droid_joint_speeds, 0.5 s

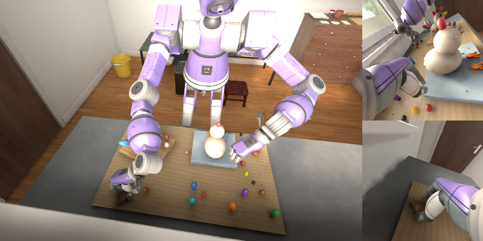R joints 87 13 -62 40 19 -92 129, 659 -272 25, 25 -5 -97, -17 -99 1, 19, tips 15 20 125, 15 64 126, 6 44 75, -10 40 67. L joints 58 57 -46 110 79 -53 -23, 455 153 63, 0 -10 -99, -50 86 -9, 0, tips 15 -36 124, 16 -58 126, 6 -44 74, -10 -40 66. Torso joints 436. Base. Camera 911 -11 728, -69 -10 -72, -14 99 0

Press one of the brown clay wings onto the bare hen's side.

[0.01, 0.02, 0.01, 0.06, 0.00, -0.05, 0.00, 0.98, 0.000, 0.011, -0.005, 0.001, -0.010, -0.005, 0.000, 0.000, -0.011, 0.000, 0.000, -0.011, 0.00, 0.00, 0.00, 0.00, 0.00, 0.00, 0.00, 1.00, 0.000, 0.000, 0.000, 0.000, 0.000, 0.000, 0.000, 0.000, 0.000, 0.000, 0.000, 0.000, 0.000, 0.000, 0.000, 0.000]
